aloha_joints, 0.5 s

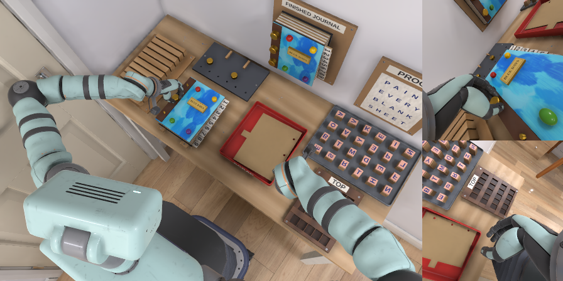R joints 134 74 -125 132 -88 60 -15, 393 -160 162, 29 64 -71, -28 -65 -71, 20, tips 13 23 104, 20 56 105, 5 56 105. L joints 59 84 -64 120 71 -57 66, 483 279 61, -2 0 -100, -97 24 2, 14, tips 16 -28 103, 20 -53 104, 5 -56 105. Torso joints 241. Base. Camera 163 -223 1029, 24 29 -92, 54 -83 -12
[1.026, 1.459, -1.109, 2.096, 1.242, -1.003, 1.145, 0.17, 0.016, -0.028, 0.103, 0.020, -0.053, 0.104, 0.005, -0.056, 0.105, 2.332, 1.293, -2.189, 2.307, -1.530, 1.040, -0.258, 0.25, 0.013, 0.023, 0.104, 0.020, 0.056, 0.105, 0.005, 0.056, 0.105, 0.241, 0.000, 0.000, 0.000]

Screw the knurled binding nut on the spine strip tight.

[1.018, 1.366, -1.030, 1.703, 2.309, -1.092, -0.624, 0.00, 0.012, -0.043, 0.098, 0.019, -0.046, 0.103, 0.005, -0.046, 0.102, 2.331, 1.291, -2.189, 2.304, -1.528, 1.040, -0.259, 0.25, 0.013, 0.023, 0.104, 0.020, 0.056, 0.105, 0.005, 0.056, 0.105, 0.241, 0.000, 0.000, 0.000]
